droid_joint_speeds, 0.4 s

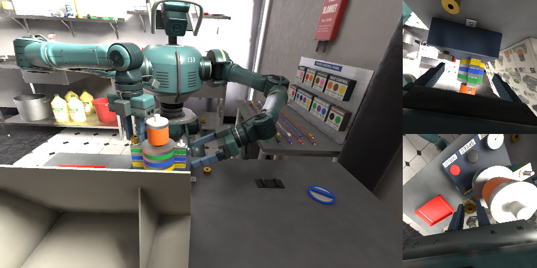R joints 107 44 -97 101 -77 93 -86, 457 -188 994, 0 0 -100, 60 80 0, 26. L joints 84 28 -95 73 -29 61 93, 497 -18 940, -27 -85 -46, 95 -32 2, 110. Torso joints 340. Base. Camera 968 -172 1253, -84 30 -45, 31 95 5

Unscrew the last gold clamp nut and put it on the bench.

[0.00, 0.01, 0.01, 0.02, -0.01, -0.01, -0.60, 1.00, -0.52, -0.28, 0.41, -0.39, 0.49, 0.16, -0.46, 0.00, 0.001, 0.000, 0.000, 0.000]
